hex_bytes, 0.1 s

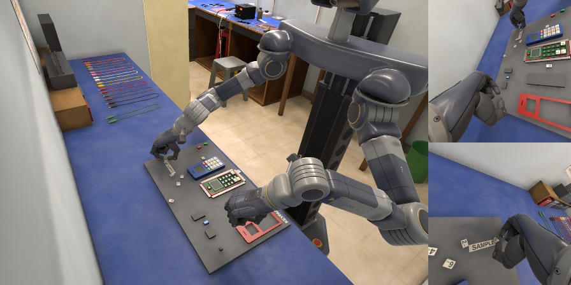R -153 648 723, 1 100 -1, -99 1 13, 5, tips 17 33 107, 18 61 108, 6 44 74, -10 40 66, -21 39 59. L 99 569 408, 0 100 0, 95 0 -30, 4, tips 18 -33 107, 18 -61 108, 7 -44 74, -10 -40 66, -21 -39 60. Base. Camera 673, 3 61 79, 100 -4 0

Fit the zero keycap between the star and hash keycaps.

7FD8088177FE7FC807F2B800800800800800800800800800800800800800800800800800800800800800F5A800800800800800800800800800800800800800800800800800800
